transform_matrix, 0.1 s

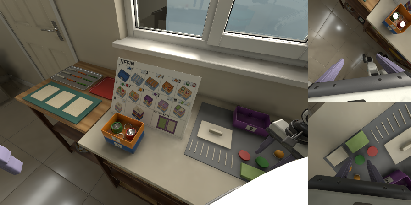R 180 -532 50, 0 0 -100, 100 -7 0, 57. L 362 251 295, 0 0 -100, 0 -100 0, 128. Base. Head -24 44. Camera 145 -34 585, 66 -29 -70, -41 -91 0
right matrix: 0.066 0.998 -0.001 0.180 0.998 -0.066 0.002 -0.532 0.002 -0.001 -1.000 0.050; gripper: 0.057
left matrix: 1.000 0.000 0.000 0.362 0.000 -1.000 0.001 0.251 0.000 -0.001 -1.000 0.295; gripper: 0.128
base: 0.000 0.000 0.000
head: -0.418 0.769

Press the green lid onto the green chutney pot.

right matrix: 0.066 0.998 0.000 0.180 0.998 -0.066 0.000 -0.532 0.000 0.000 -1.000 0.051
left matrix: 1.000 0.000 0.001 0.362 0.000 -1.000 0.001 0.251 0.001 -0.001 -1.000 0.295
head: -0.416 0.768
